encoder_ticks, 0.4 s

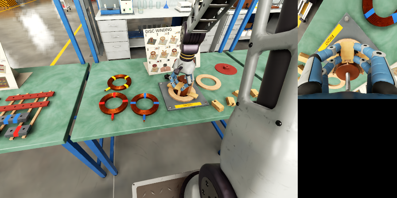R joints 8 21 116 1 43 -54, 753 -67 966, 0 1 -100, 71 71 0, 26, tips 19 -21 146, 18 21 146, -18 21 146, -18 -21 146. Torso joints 402. Base. Camera 294 176 1374, 68 -12 -72, -17 -99 0
2143,2284,3369,2054,2542,1435,26,19,-21,146,18,21,146,-18,21,146,-18,-21,146,402,0,0,2048

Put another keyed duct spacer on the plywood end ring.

2142,2354,3397,2055,2444,1435,11,19,-5,139,18,-3,136,-18,-4,136,-18,4,135,402,0,0,2048
